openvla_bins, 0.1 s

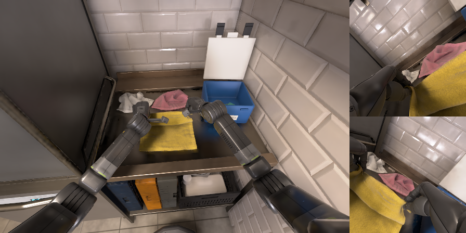R 68 -20 773, -22 46 86, -21 -88 41, 0, tips 15 46 125, 23 54 127, 7 55 128, -12 47 121, -27 49 110. L -146 -15 793, -6 26 96, 13 96 -25, 0, tips 15 -41 125, 22 -52 126, 3 -50 126, -12 -47 122, -28 -49 109. Base. Head -6 46. Camera 1476, 0 -70 -72

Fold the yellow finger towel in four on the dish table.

127 124 135 126 128 127 0 128 128 128 128 128 128 128 128 128 128 128 128 128 128 128 127 126 136 131 127 129 0 128 128 128 128 128 128 128 128 128 128 128 128 128 128 128 128 128 128 128 128
